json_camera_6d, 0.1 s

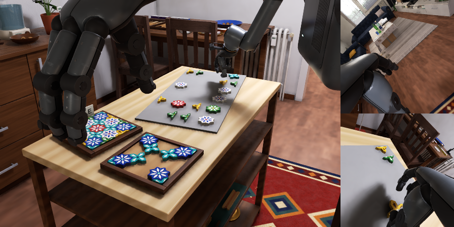R 225 -171 1381, 1 90 44, -8 -43 90, 26, tips 17 17 108, 27 75 109, 6 44 75, -13 40 67. L -65 -15 314, 1 90 43, 63 -34 69, 96, tips 17 13 122, 29 -106 123, 6 -107 125, -18 -107 121. Base. Camera 1285, -1 -90 -44
{"right": {"position": [0.225, -0.171, 1.381], "rotation": [-0.997, 0.039, -0.068, -0.078, -0.434, 0.897], "gripper": 0.026, "thumb": [0.017, 0.017, 0.108], "index": [0.027, 0.075, 0.109], "middle": [0.006, 0.044, 0.075], "ring": [-0.013, 0.040, 0.067]}, "left": {"position": [-0.065, -0.015, 0.314], "rotation": [-0.773, -0.264, 0.576, 0.634, -0.341, 0.694], "gripper": 0.096, "thumb": [0.017, 0.013, 0.122], "index": [0.029, -0.106, 0.123], "middle": [0.006, -0.107, 0.125], "ring": [-0.018, -0.107, 0.121]}, "base": [0.000, 0.000, 0.000]}

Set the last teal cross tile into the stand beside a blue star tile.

{"right": {"position": [0.267, -0.189, 1.425], "rotation": [-0.999, -0.017, 0.050, 0.052, -0.441, 0.896], "gripper": 0.026, "thumb": [0.018, 0.017, 0.108], "index": [0.026, 0.075, 0.109], "middle": [0.006, 0.044, 0.074], "ring": [-0.013, 0.040, 0.067]}, "left": {"position": [-0.065, -0.015, 0.314], "rotation": [-0.774, -0.264, 0.576, 0.634, -0.341, 0.694], "gripper": 0.096, "thumb": [0.017, 0.013, 0.122], "index": [0.029, -0.106, 0.123], "middle": [0.006, -0.107, 0.125], "ring": [-0.018, -0.107, 0.121]}, "base": [0.000, 0.000, 0.000]}
